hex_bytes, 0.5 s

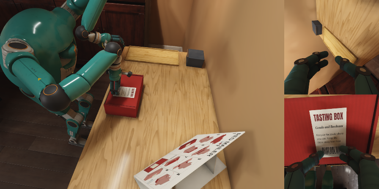R -117 623 613, -1 100 0, -14 0 -99, 36, tips 0 -27 145, 12 26 146, -12 26 147. L -115 527 883, 75 53 40, -57 82 -2, 15, tips 0 17 146, 12 -16 147, -12 -16 146. Base. Camera 1499, 2 73 68, 100 -3 0

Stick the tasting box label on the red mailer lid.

6A8A634C68EBAB8845B59800800800800807809800800800800800800800800800E0D800800800800800800800800800800800800
